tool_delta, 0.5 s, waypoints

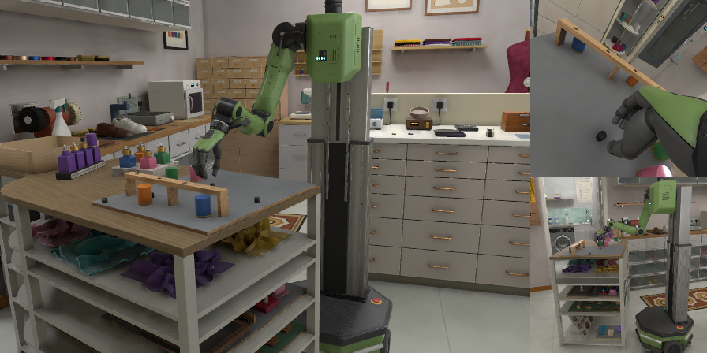R -184 324 1395, -2 100 1, -67 -1 -74, 28, tips 15 25 125, 24 69 125, 6 69 125, -10 41 66. Base. Camera 1260, 0 24 97, 100 2 0

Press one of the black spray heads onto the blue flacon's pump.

R502501501500500500499t500500500i500500500m500500499r500500500 B500500500
